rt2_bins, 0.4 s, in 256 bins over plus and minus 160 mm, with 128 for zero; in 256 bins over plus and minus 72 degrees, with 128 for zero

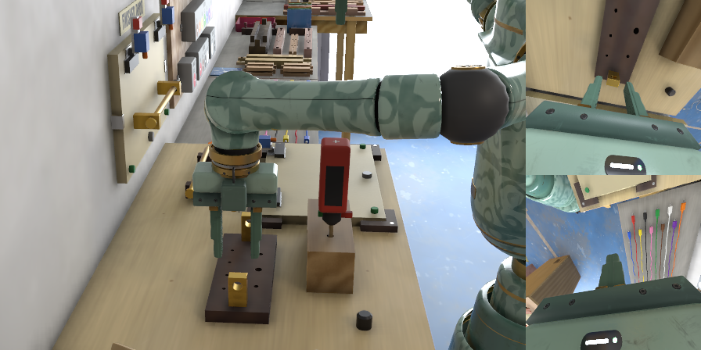R 441 -343 277, 0 1 -100, 100 8 1, 0. L 537 461 103, 0 -1 -100, -99 -10 0, 40. Base. Camera 368 1368 593, 13 -91 -38, -99 -15 0

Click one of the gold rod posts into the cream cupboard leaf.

0 128 128 128 128 128 128 255 126 135 122 128 128 126 162 128 128 128
